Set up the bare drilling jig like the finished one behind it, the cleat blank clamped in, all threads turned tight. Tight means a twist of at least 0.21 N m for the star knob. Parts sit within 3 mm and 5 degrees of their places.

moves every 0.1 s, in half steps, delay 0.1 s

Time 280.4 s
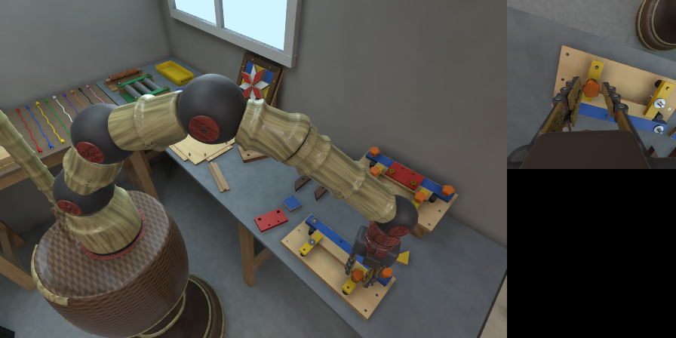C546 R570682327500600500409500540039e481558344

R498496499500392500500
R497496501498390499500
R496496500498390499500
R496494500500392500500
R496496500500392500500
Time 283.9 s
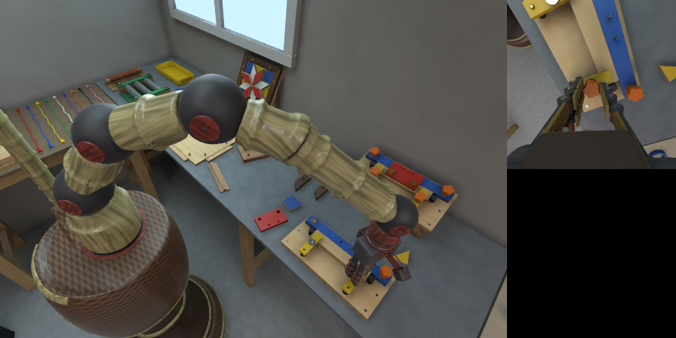C546 R570682328500600500596500527029e481558344

R496496498503612499500
R495496497500612500500
R495496497500612500500
R495496497500612500500
R495496497502612501500
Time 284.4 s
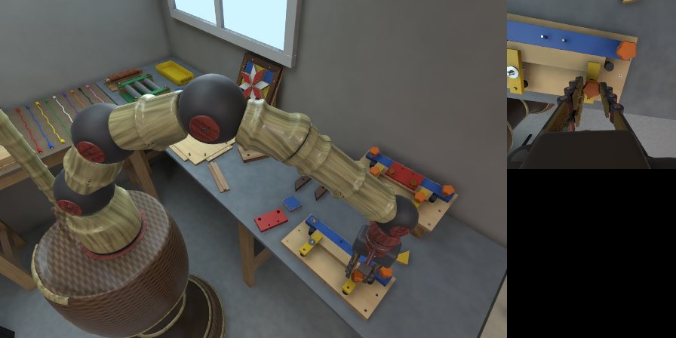C546 R570682328500600500573500432029e481558344

R495496497502610501500
R495496497502610501500
R495496497502612501500
R494496499503612499500
R494496499503612499500
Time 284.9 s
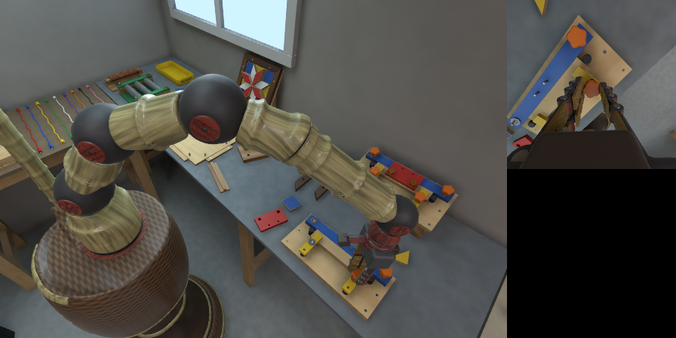C546 R570682327500600499482499402029e481558344

R494496499503612499500
R494496499503612499500
R494496499503612499500
R494496499503612499500
R496496500503610499500
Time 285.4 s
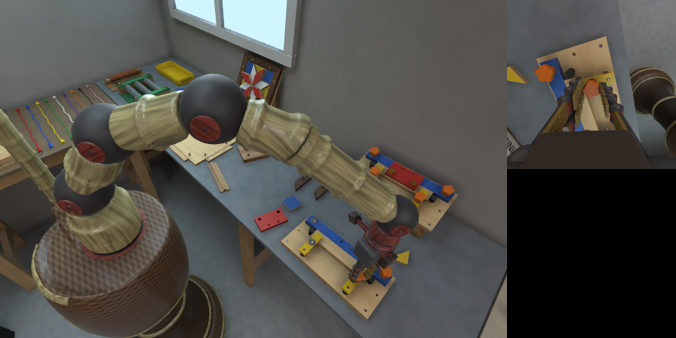C546 R570682327500600499407499463029e481558344

R496496500503610499500
R496496500501612498500
R496496500501612498500
R496496500500612500500
R496496500500610500500
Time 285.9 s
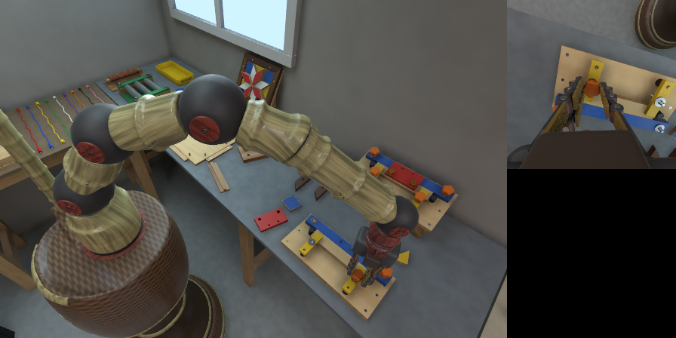C546 R570682327500600500414500551029e481558343

R496496498502610501500
R496496498502602501510
R496496498500566500500
hold
hold
